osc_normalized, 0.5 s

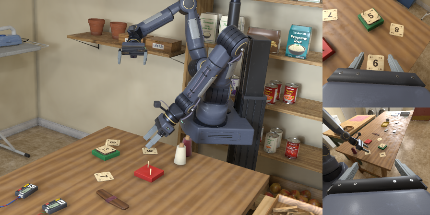R 431 -23 288, 6 89 -46, 99 -9 -5, 110. L 358 357 46, 64 4 -77, 7 -100 1, 71. Camera 468 1885 738, -10 -94 -33, -99 8 7

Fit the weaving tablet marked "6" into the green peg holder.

[0.000, -0.002, 0.000, 0.000, 0.000, 0.000, -1.00, -0.007, -0.007, -0.078, 0.003, 0.000, -0.006, -0.29]
